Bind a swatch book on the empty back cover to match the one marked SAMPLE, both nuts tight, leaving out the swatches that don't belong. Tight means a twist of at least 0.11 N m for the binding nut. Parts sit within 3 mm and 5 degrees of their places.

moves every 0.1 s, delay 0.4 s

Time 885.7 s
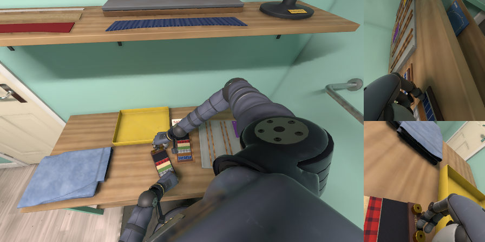C552 R465685345495600506400495505023t515528624i524566625m506566625r490540566l479539560e545580347 L478692302481586547410504456043t511492626i514413628m507455563r490457556l478458551e443631197 E458552

Rt500504499i500499500m500499499r500500499
Rt501510497i499498499m500498498r500500498l500500498
Rt502515495i499496498m500496497r500500497l500500497
Rt501515496i499495498m500494498r500500497
Rt501511497i499495498r500500497l501500497
Ri499494498m500494498r500500497
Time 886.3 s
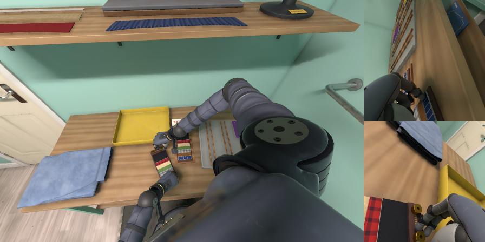C552 R465685345495600506400495505014t515531625i524560626m506560626r490540566l479539560e545580347 L478692302481586547410504456043t511492626i514413628m507455563r490457556l478458551e443631197 E458552

Rr500500497l501501498
Rt501512496r500500497l500500498
Rt501515495m500493497l500500498
R499500500500507501500t501517494i498493497r500501497l500500498
R499500500500515501500m499492496l500501498e506508496
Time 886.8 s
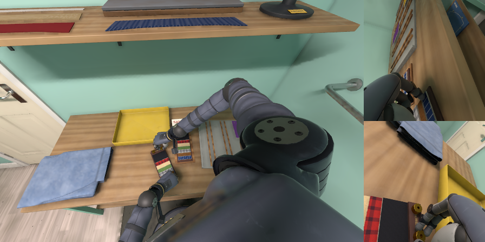C552 R465685345495600506400495505011t515534624i524560625m506560625r490540562l479539555e545580347 L478692302481586547410504456043t511492626i514413628m507455563r490457556l478458551e443631197 E458552

R500500500500519500500
R499500500500519500500r499501499l500501499
R499500500500519500500
R499500500500520500500
R499500500500520500500r500501499l500501499
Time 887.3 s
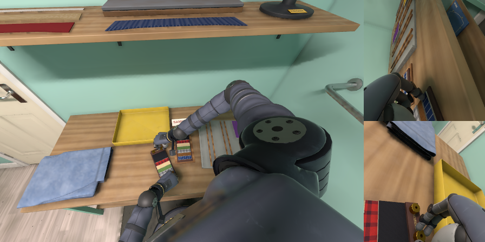C552 R465685345496600506402495519012t515534624i523560625m506560625r491541557l479540552e546581346 L478692302481586547410504456043t511492626i514413628m507455563r490457556l478458551e443631197 E458552

R499500500500519500500
R499500500500519500500
R499500500500519500500
R499500500500519500500e492509496
R499500500500519500500
